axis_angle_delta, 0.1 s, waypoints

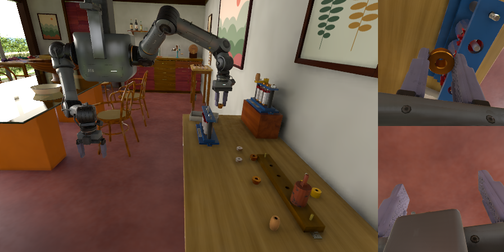R 461 42 783, 0 0 -100, 0 -100 0, 94. L 285 677 1004, 0 0 -100, 13 -99 0, 32. Base. Camera 1284 464 1303, -92 4 -40, 3 100 4

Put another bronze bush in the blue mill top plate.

right position: 0.0 0.0 0.0
left position: -3.8 -2.3 0.8; rotation: 0.11 -0.03 0.99 0.2; gripper: 2.0
base: 0.0 0.0 0.0
